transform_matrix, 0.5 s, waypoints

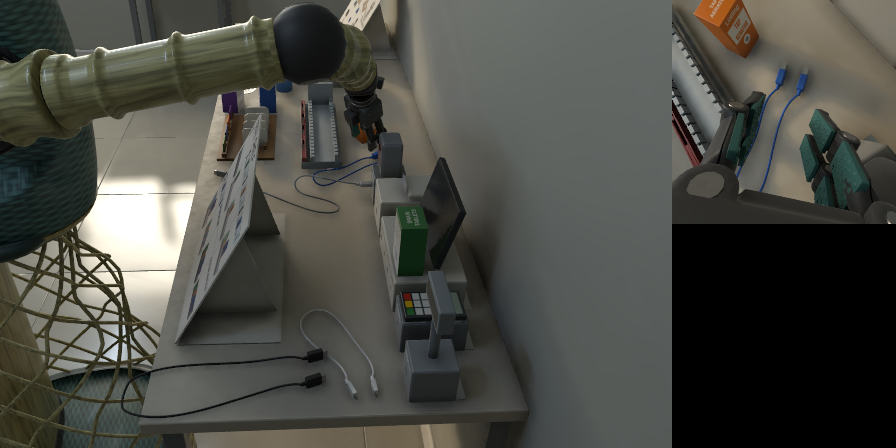R 818 154 118, 25 42 -87, 47 -84 -27, 50. Base. Camera 394 -1217 853, 20 79 -58, 97 -24 1
matrix: 0.848 0.467 0.249 0.818 0.341 -0.842 0.418 0.154 0.405 -0.270 -0.874 0.118; gripper: 0.050
base: 0.000 0.000 0.000

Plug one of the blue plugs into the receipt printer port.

matrix: 0.876 0.456 0.157 0.867 0.449 -0.890 0.081 0.180 0.177 -0.001 -0.984 0.070
